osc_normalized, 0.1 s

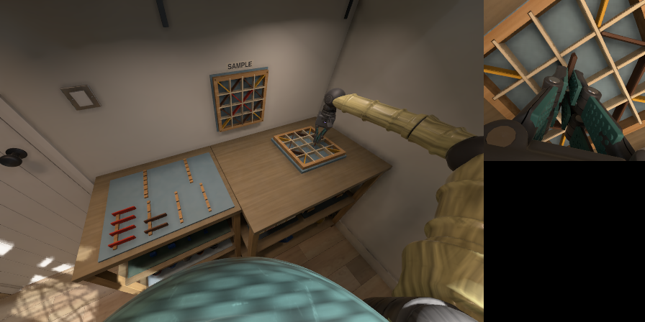R 823 -513 906, 0 3 -100, 53 85 2, 5. Base. Camera 132 -10 1455, 71 -8 -70, -11 -99 0

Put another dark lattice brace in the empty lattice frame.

[0.044, -0.140, -0.017, -0.003, -0.001, 0.034, 1.00, 0.000, 0.000, 0.000]
